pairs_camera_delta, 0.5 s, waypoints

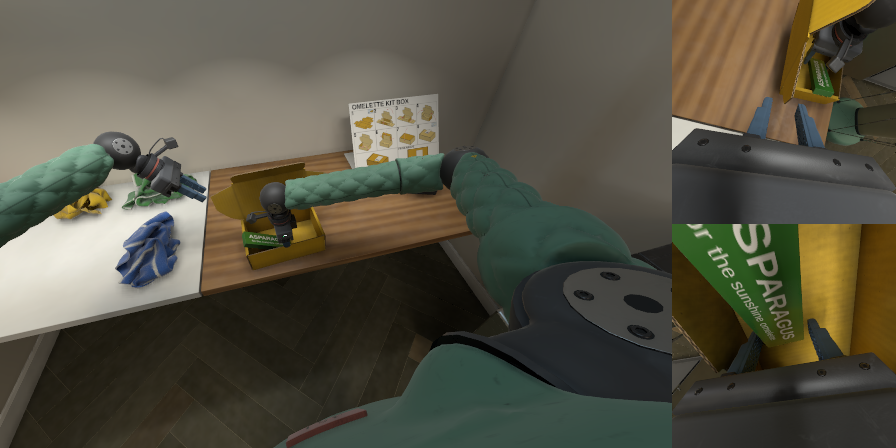R -171 63 886, -2 65 76, -33 -72 61, 64. L -399 -90 768, 58 40 71, 34 67 -66, 33. Camera 716, 1 -68 -73

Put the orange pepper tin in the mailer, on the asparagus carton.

R: position x=+39 y=-70 z=-60 rotation rx=+0.2 ry=+3.2 rz=+3.7 grip=+5 | L: position x=+0 y=+0 z=-1 rotation rx=+0.0 ry=-0.1 rz=+0.0
